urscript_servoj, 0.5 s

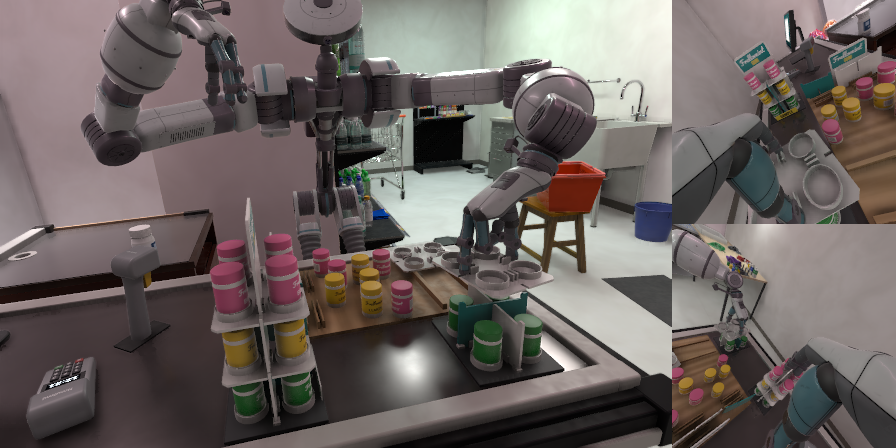R joints 93 62 -27 121 -96 99 -155, 599 -301 489, 0 0 -100, 91 41 0, 119, tips 21 -14 152, 30 130 154, 6 130 155. L joints 116 37 -101 72 124 -57 -56, 848 143 170, -2 1 -100, -20 98 1, 61, tips 21 -2 155, 22 -113 157, 9 -56 78. Torso joints 453. Camera 1427 -241 469, -93 17 -31, 20 98 -7
servoj([1.6288, 1.0796, -0.4784, 2.1057, -1.6726, 1.7310, -2.7069]) # right
rq_move(0) # right
set_thumb([0.021, -0.014, 0.152]) # right
set_index([0.030, 0.130, 0.154]) # right
set_middle([0.006, 0.130, 0.155]) # right
servoj([2.0261, 0.6525, -1.7618, 1.2549, 2.1685, -0.9868, -0.9806]) # left
rq_move(123) # left
set_thumb([0.021, -0.002, 0.155]) # left
set_index([0.022, -0.113, 0.157]) # left
set_middle([0.009, -0.056, 0.078]) # left
set_torso([0.453])

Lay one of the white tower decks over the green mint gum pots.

servoj([1.6285, 1.0802, -0.4771, 2.1063, -1.6708, 1.7306, -2.7059]) # right
servoj([1.9454, 0.5172, -1.7065, 0.9888, 2.2395, -1.1729, -1.3108]) # left
rq_move(156) # left
set_thumb([0.022, -0.015, 0.156]) # left
set_index([0.023, -0.101, 0.158]) # left
set_middle([0.009, -0.055, 0.079]) # left
